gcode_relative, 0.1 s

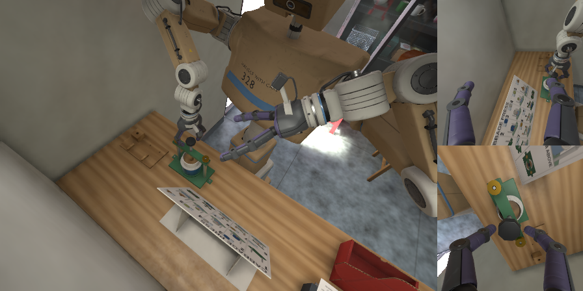R 335 -112 232, 0 0 -100, 96 -27 0, 50, tips 0 -33 146, 0 33 146. L 406 130 559, 54 -61 -58, -83 -49 -26, 126, tips 0 75 146, 0 -74 147. Base. Camera 648 287 902, -46 -37 -81, -71 69 9

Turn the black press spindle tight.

T1 G91 G1 X0.0 Y0.0 Z0.0 A0.1 B-0.2 C-0.5 S48.0
T1 M100 (thumb) 0.0 3.1 0.0
T1 M100 (index) 0.0 -3.1 0.0
